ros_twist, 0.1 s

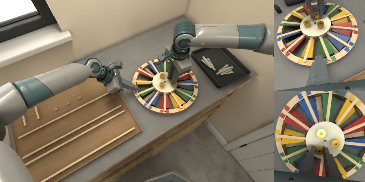R 620 -136 923, 0 0 -100, 99 11 0, 25. L 639 43 904, -3 -62 -79, -100 5 0, 0. Base. Camera 248 128 1549, 50 -12 -86, -28 -96 -3

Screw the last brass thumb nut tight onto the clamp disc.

right_twist: {linear: {x: -0.003, y: -0.003, z: 0.000}, angular: {x: 0.00, y: 0.00, z: 0.00}}
right_gripper: {position: 0.000}
left_twist: {linear: {x: 0.000, y: 0.000, z: 0.000}, angular: {x: 0.00, y: 0.00, z: 0.00}}
left_gripper: {position: 0.000}
cmd_vel: {linear: {x: 0.000, y: 0.000}, angular: {z: 0.00}}
